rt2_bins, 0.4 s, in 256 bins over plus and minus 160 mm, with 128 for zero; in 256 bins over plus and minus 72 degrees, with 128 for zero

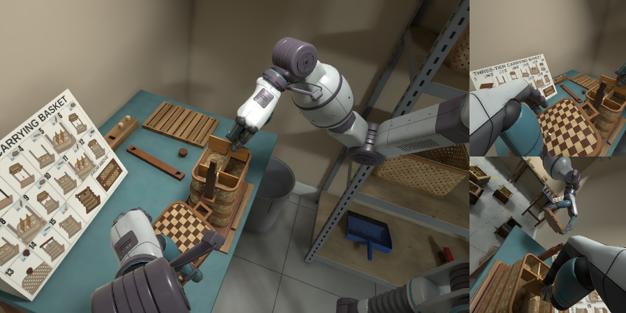R 578 -150 249, 31 6 -95, 22 97 13, 0, tips 22 44 153, 25 63 155, 9 56 79. L 621 174 254, -18 -46 -87, -91 42 -3, 119, tips 23 21 149, 30 -123 154, 7 -117 155. Base. Camera 487 456 795, 10 -71 -69, -95 -28 15

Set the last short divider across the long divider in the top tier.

0 128 128 119 128 128 127 255 128 128 128 128 128 128 128 128 128 128 128 128 128 128 128 28 128 128 128 128 128 128 128 128 128 128 128 128
